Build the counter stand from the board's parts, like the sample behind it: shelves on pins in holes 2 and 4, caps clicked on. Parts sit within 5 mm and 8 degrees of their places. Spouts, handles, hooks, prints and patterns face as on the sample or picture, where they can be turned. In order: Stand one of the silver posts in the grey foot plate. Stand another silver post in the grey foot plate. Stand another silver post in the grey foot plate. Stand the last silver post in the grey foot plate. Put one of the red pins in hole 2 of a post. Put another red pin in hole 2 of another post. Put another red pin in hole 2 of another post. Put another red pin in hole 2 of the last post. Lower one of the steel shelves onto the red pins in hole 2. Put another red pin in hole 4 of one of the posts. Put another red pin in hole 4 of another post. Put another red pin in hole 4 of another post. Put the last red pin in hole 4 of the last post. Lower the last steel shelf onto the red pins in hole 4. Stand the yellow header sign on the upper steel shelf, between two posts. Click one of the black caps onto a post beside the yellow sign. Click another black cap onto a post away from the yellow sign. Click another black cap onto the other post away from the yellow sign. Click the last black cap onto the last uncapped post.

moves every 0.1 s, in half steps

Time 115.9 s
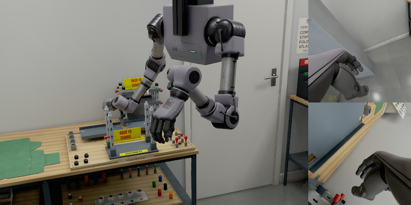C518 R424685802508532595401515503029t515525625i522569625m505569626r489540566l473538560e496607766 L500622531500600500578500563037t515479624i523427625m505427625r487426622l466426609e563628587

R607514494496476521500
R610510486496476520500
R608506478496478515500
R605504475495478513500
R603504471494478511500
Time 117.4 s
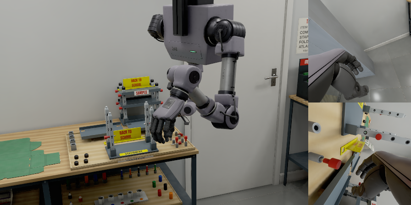C518 R500696768457544579411496454029t515525625i522569625m505569626r489540566l473538560e551596756 L500622531500600500578500563037t515479624i523427625m505427625r487426622l466426609e563628587

R550524445495494494500
R545524445495494494500
R541522444497494493500
R536520449498494495500
R530516458498496495500
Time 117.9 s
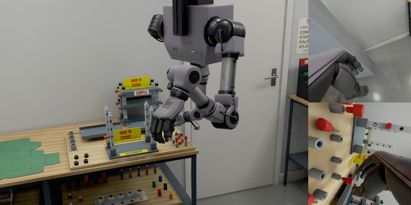C518 R512702754455549575414499449029t515525625i522569625m505569626r489540566l473538560e557598747 L500622531500600500578500563037t515479624i523427625m505427625r487426622l466426609e563628587

R519510474498498496500
R511506484499498498500
hold
hold
R497502503
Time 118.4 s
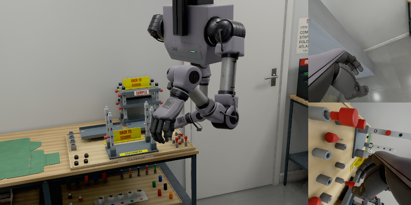C518 R514703751455550574414500448029t515525625i522569625m505569626r489540566l473538560e558599744 L500622531500600500578500563037t515479624i523427625m505427625r487426622l466426609e563628587

R495506509
R491510515
R487512519
R487512519
R488512518t500503500i500498500m500497500
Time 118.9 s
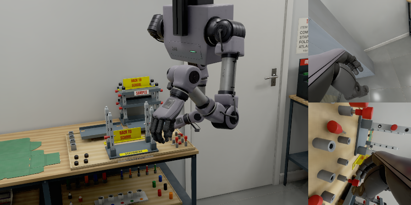C518 R511706755455550574414500448029t515525625i522569625m505569626r489540566l473538560e555602746 L500622531500600500578500563037t515479624i523427625m505427625r487426622l466426609e563628587

R492508512t500507500i500495500m500494500
R495506509
Rt500506500i500495500m500494500
Rt500506500i500495500m500494500
Rt500506500i500495500m500494500
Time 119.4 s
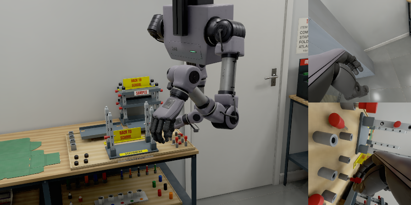C518 R510707757455550574414500448015t515532625i522563625m505561626r489540566l473538560e553603746 L500622531500600500578500563037t515479624i523427625m505427625r487426622l466426609e563628587

Rt500500499i499495500m500499499
Rt501506498i500498499m500496498
Rt501512496i500497498m500494497r500500498l500500499
Rt502518495i500495498m500492497r500500497l500500497
Rt502518495i499493498m500492497
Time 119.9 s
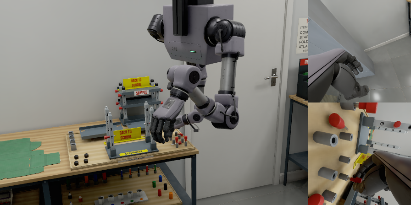C518 R510707757455550574414500448012t515534625i522561625m505560626r489540564l473538558e553603746 L500622531500600500578500563037t515479624i523427625m505427625r487426622l466426609e563628587

Rr500500497
R501500497498500501500m500491496r500500497l500500498
Rl500500498
R500500500r500500497l500500498
Rl500500498
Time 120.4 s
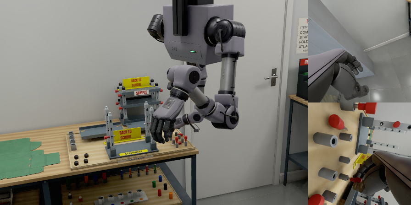C518 R510707757455550574414500448012t515534625i522561625m505560626r489541560l473538555e553603746 L500622531500600500578500563037t515479624i523427625m505427625r487426622l466426609e563628587

hold
R500496500r500501498l500501498
R500490500
R498480501
R497468503502500499500r500501498l500501499
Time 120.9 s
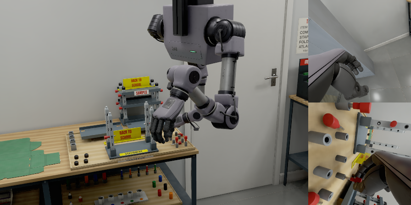C518 R510704757455550574414500448012t515534625i522561625m505560626r488542557l473539552e555600747 L500622531500600500578500563037t515479624i523427625m505427625r487426622l466426609e563628587

R488460512504500500500
R475456527506502504500
R456460544511504506500
R438470558517504508500
R426478566519508509500
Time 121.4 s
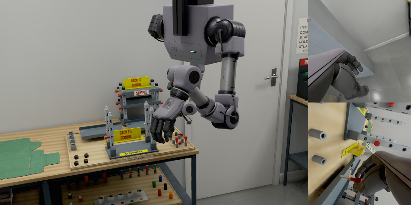C518 R499694768456540580413501451012t515534625i522561625m505560626r488542556l472539552e554594755 L500622531500600500578500563037t515479624i523427625m505427625r487426622l466426609e563628587

R424484569518510507500
R419486569518512505500
R419484569517516503500
R418484567513520499500
R418482567509524491500
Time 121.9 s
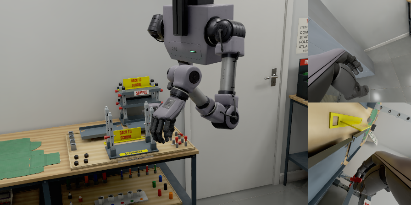C518 R477689788468528591406506465012t515534625i522561625m505560626r488542556l472539552e540597764 L500622531500600500578500563037t515479624i523427625m505427625r487426622l466426609e563628587

R423480563505526487500
R426480555501526482500
R436482542497526477500
R445484533495524474500
R450486525491522471500
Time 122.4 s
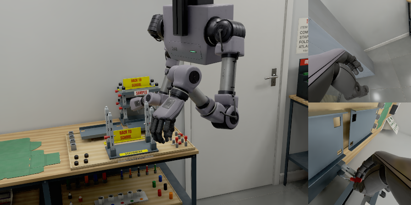C518 R460684801497533594404526488012t515534625i522561625m505560626r488542556l472539552e525592774 L500622531500600500578500563037t515479624i523427625m505427625r487426622l466426609e563628587

R455488516489520470500
R458490508488516468500
R462492504488514468500
R464494498488514468500
R466494493485512467500t501516495r500501500l500501499
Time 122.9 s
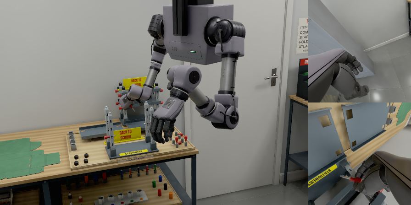C518 R450682802521541589415552496012t515534625i522561625m505560626r488542556l472540552e505584782 L500622531500600500578500563037t515479624i523427625m505427625r487426622l466426609e563628587

R466496487483510468500
R467496484483508468500
R466496478483506466500
R466496473481504467500
R465498470479504468500
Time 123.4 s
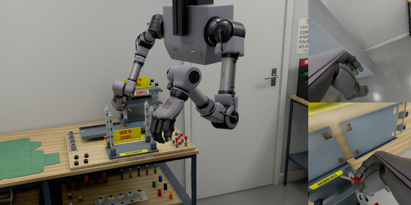C518 R442681796539545580435575489012t515534625i522561625m505560626r488543556l472540551e483575784 L500622531500600500578500563037t515479624i523427625m505427625r487426622l466426609e563628587

R467498465479502468500
R466498458480498470500
R464498453478496470500
R462498445474494472500
R462498440475492474500
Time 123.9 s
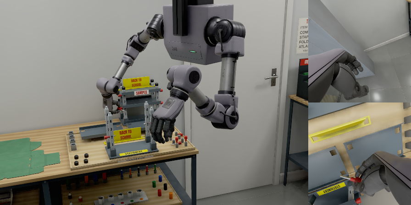C518 R432681783550549572459586470012t515534625i522561625m505560626r488543556l472540551e471578779 L500622531500600500578500563037t515479624i523427625m505427625r487426622l466426609e563628587

R463498431474488476500
R464498424473486479500
R462498420474482481500
R463498418475480483500
R464500415476478485500
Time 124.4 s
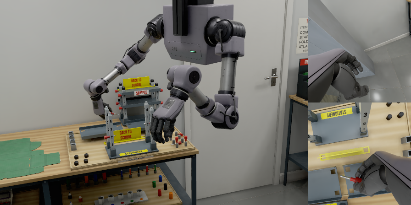C518 R422680761548557567482581444012t515534625i522561625m505560626r488543556l472540551e468593769 L500622531500600500578500563037t515479624i523427625m505427625r487426622l466426609e563628587

R463500413475478487500
R464502411475476487500
R466504410475476487500
R468508409475476489500
R471510415478476490500
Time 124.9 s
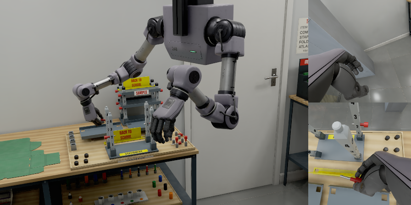C518 R412682736541567562506566425012t515534625i522561625m505560626r488543556l472540551e463609750 L500622531500600500578500563037t515479624i523427625m505427625r487426622l466426609e563628587

R474512417478478490500
R478516422479482492500
R483520433484484494500i499492497m500492497
R487520442487488495500
R491516456489492496500
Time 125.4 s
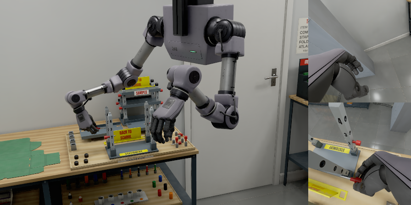C518 R407687717537574556522552417012t514534625i522561625m505560626r488543556l472540551e456617728 L500622531500600500578500563037t515479624i523427625m505427625r487426622l466426609e563628587

R494512472495494498500
R498508486
R499502494
R500500500498500501500
hold
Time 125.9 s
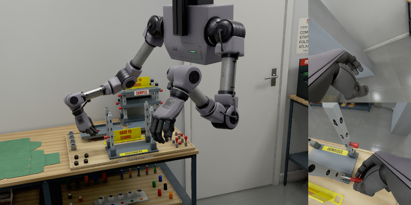C518 R407688714536575555524550417012t514534625i522561625m505560626r488543556l472540551e455617723 L500622531500600500578500563037t515479624i523427625m505427625r487426622l466426609e563628587

hold
hold
R501500502501502497500
R504502505
R506502504501504497500
R509502505501504497500
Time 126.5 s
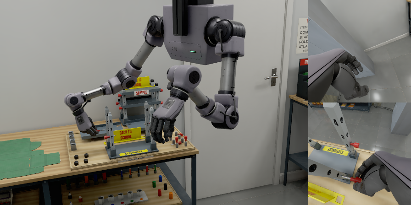C518 R408689715538574555523550416012t514534625i522561625m505560626r488543556l472540551e455617724 L500622531500600500578500563037t515479624i523427625m505427625r487426622l466426609e563628587

R509500505
R511500504
R512500503
R510500502
R507500501
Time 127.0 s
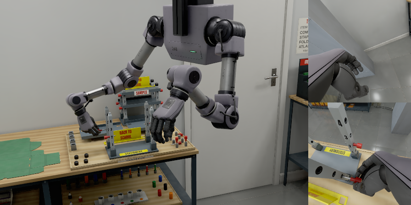C518 R410689716539574555523550416012t514534625i522561625m505560626r488543556l472540551e457618727 L500622531500600500578500563037t515479624i523427625m505427625r487426622l466426609e563628587

R503500501
hold
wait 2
R503500501
R507502501
R515502504
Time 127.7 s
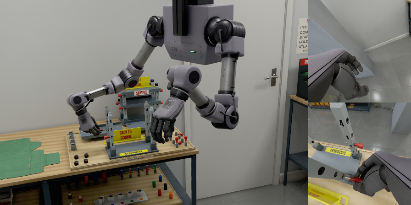C518 R411689716539574555523550416012t514534625i522561625m505560626r488543556l472540551e458618728 L500622531500600500578500563037t515479624i523427625m505427625r487426622l466426609e563628587

R520500504501500497500
R520500506
R518500505
R512500503
R508502503t501512496i500494498m500494497
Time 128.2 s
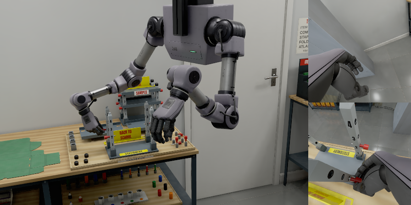C518 R416689717539573555524550417012t514534625i522561625m505560626r488543556l472540551e461618732 L500622531500600500578500563037t515479624i523427625m505427625r487426622l466426609e563628587

R505502502t500504499i500498499m500498499
R505502502t501500500i500501500m500501500
Rt501500500
Rt500500499i500502500m500502500
hold
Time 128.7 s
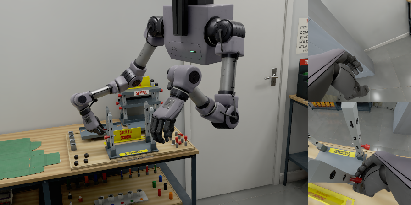C518 R417689718540573555524550417015t515532625i522562625m505561626r488543556l472540551e462619733 L500622531500600500578500563037t515479624i523427625m505427625r487426622l466426609e563628587

Rt500498500i500503500m500503500
Rt500493500i501506500m500506500r500499503l500499502
Rt501494500r500497506l501498505
Rt501497500m500503500r500497507l501497506
Ri500500501r500498506l500498505
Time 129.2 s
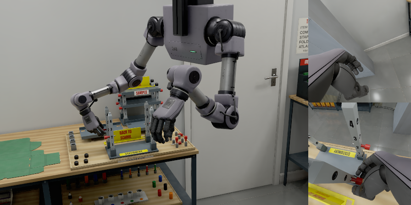C518 R417689718540573555524550417027t515526625i522569625m505568626r489540561l473538555e462619733 L500622531500600500578500563037t515479624i523427625m505427625r487426622l466426609e563628587

Rt500499500i500500501m500501500r500500504l500500504
R498496496t500498499m500502499r500500503
R495490494t500498500i500501500
R490482487l500500501
R484476483
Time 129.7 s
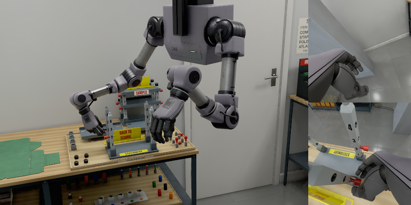C518 R416687716540573555524550417030t515524624i522569626m505569625r489540566l473538559e461618732 L500622531500600500578500563037t515479624i523427625m505427625r487426622l466426609e563628587

R475474487497500503500
R466474498494498507500
R462484523490494511500
R463498545487490515500t500502500i500497500m500499501
R475516571484486518500t500505500i500495500m500496501
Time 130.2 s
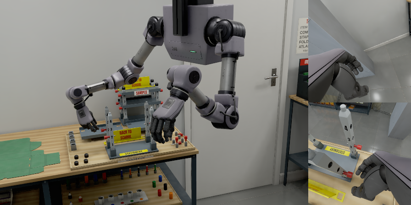C518 R408682718533579552523547415030t515524625i522569626m505570625r489540566l473538560e457614737 L500622531500600500578500563037t515479624i523427625m505427625r487426622l466426609e563628587

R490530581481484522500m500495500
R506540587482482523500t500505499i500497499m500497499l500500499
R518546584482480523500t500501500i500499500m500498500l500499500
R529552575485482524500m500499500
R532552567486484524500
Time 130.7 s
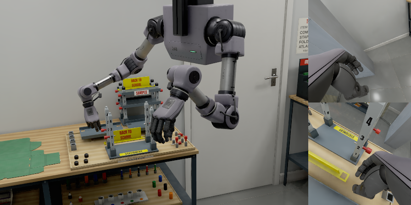C518 R408694741505591541529537412020t515529624i522564626m505565626r489540566l473537560e465605757 L500622531500600500578500563037t515479624i523427625m505427625r487426622l466426609e563628587

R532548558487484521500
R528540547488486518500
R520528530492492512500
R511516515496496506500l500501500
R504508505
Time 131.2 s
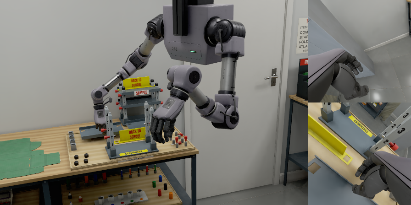C518 R413704751488594532533534412021t515529625i522564626m505564625r489540566l473537560e471601765 L500622531500600500578500563037t515479624i523427625m505427625r487426622l466426609e563628587

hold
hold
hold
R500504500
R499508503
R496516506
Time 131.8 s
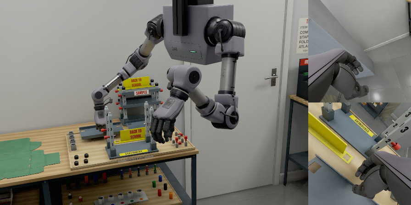C518 R414705752488594532533534412021t515529625i522564626m505564625r489540566l473538560e471602764 L500622531500600500578500563037t515479624i523427625m505427625r487426622l466426609e563628587

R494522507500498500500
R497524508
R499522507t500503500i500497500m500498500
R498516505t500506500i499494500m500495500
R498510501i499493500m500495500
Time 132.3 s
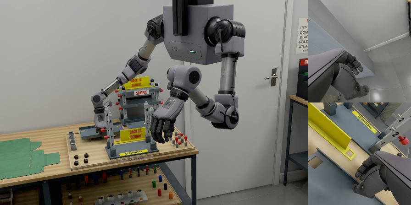C518 R413711754488594532534534412016t515531625i522562626m505562625r489540566l473538560e470607758 L500622531500600500578500563037t515479624i523427625m505427625r487426622l466426609e563628587

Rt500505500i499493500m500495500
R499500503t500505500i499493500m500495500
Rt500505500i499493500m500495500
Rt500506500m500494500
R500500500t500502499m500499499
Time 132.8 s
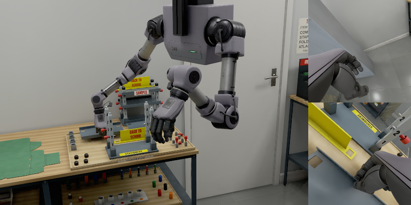C518 R412711754488594532534534412002t515537625i521554627m505554626r489540566l473538560e470607758 L500622531500600500578500563037t515479624i523427625m505427625r487426622l466426609e563628587

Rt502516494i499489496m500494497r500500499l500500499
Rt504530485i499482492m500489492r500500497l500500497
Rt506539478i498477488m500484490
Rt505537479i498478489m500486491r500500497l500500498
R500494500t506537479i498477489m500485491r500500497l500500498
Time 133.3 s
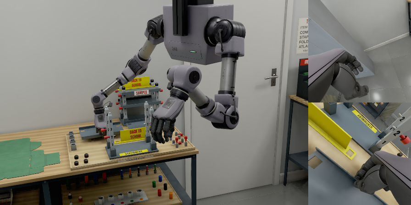C518 R413711754488594531534534412000t515539624i521552626m505552624r489540562l473538557e470607757 L500622531500600500578500563037t515479624i523427625m505427625r487426622l466426609e563628587

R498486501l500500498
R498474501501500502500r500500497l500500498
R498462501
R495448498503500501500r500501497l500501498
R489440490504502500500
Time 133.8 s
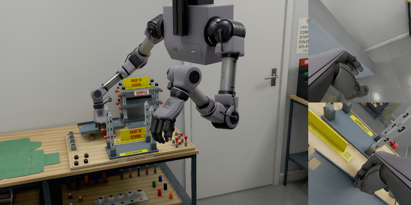C518 R412701753488594532534534412000t515539624i521552626m505552624r488541558l473539554e470600765 L500622531500600500578500563037t515479624i523427625m505427625r487426622l466426609e563628587

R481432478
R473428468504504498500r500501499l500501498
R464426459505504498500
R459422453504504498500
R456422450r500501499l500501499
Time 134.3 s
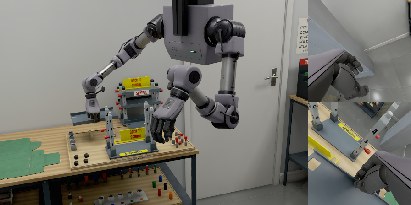C518 R403681743490593534532536412000t515539624i521552626m505552624r488542557l472540551e462586771 L500622531500600500578500563037t515479624i523427625m505427625r487426622l466426609e563628587

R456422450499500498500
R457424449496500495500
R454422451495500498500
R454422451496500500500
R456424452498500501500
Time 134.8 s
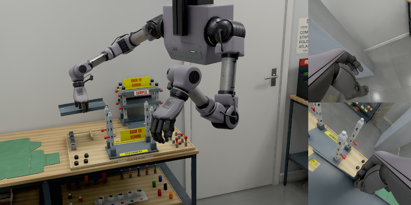C518 R391660728492595530532531411000t514539624i521552626m505552624r488543556l472540551e453578768 L500622531500600500578500563037t515479624i523427625m505427625r487426622l466426609e563628587

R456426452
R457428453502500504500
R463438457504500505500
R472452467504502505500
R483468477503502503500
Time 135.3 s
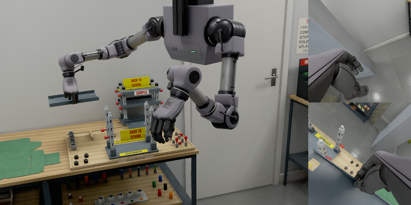C518 R382644717490595531531532410000t514539624i521552626m505552624r488543556l472540551e447583761 L500622531500600500578500563037t515479624i523427625m505427625r487426622l466426609e563628587

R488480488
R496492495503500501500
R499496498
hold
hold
